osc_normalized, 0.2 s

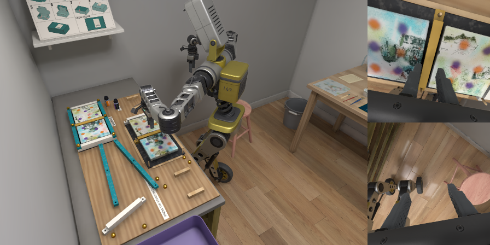R 329 -309 133, 0 0 -100, 17 -99 0, 66. L 259 346 113, 0 0 -100, 82 -57 0, 27. Base. Camera -365 1145 944, 36 -68 -63, -89 -46 -1

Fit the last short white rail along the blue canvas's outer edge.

[0.000, 0.000, 0.000, 0.000, 0.000, 0.000, -0.20, 0.000, 0.000, 0.000, 0.000, 0.000, 0.000, 0.51, -0.089, 0.000, -0.007]
